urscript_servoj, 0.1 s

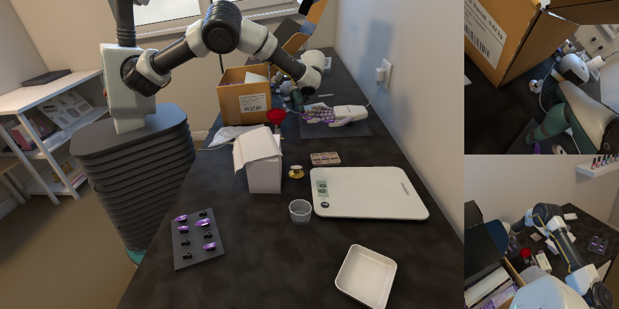R joints -37 135 77 12 51 64, 580 -356 770, 3 -3 -100, 33 95 -2, 62, tips 15 -5 125, 15 100 126, 6 44 74, -10 40 66, -21 39 60. Torso joints 137. Base. Camera -5 -1057 1195, 31 78 -55, 87 -46 -16
servoj([-0.6424, 2.3481, 1.3516, 0.2022, 0.8969, 1.1103])
rq_move(90)
set_thumb([0.015, -0.005, 0.125])
set_index([0.015, 0.100, 0.126])
set_middle([0.006, 0.044, 0.074])
set_ring([-0.010, 0.040, 0.066])
set_little([-0.021, 0.039, 0.060])
set_torso([0.137])
set_base([0.000, 0.000, 0.0000])

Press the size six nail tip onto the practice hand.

servoj([-0.6285, 2.3384, 1.3757, 0.1884, 0.8836, 1.1301])
rq_move(91)
set_thumb([0.014, -0.006, 0.124])
set_middle([0.006, 0.044, 0.075])
set_ring([-0.010, 0.040, 0.067])
set_base([0.000, 0.000, 0.0002])
